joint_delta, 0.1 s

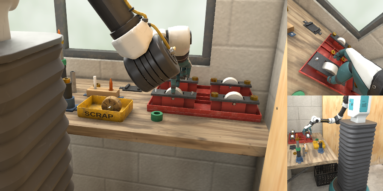R joints 0 35 98 30 -60 10, 454 -424 88, 0 1 -100, 100 -7 0, 69, tips 15 5 125, 23 88 126, 6 88 125, -10 41 60, -21 39 55. Torso joints 447. Base. Camera -547 -434 406, 93 12 -34, 13 -99 1

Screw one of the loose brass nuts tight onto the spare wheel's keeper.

R584506442608462328499t501500500i500501500m500501500r500500505l500501503 B500500500
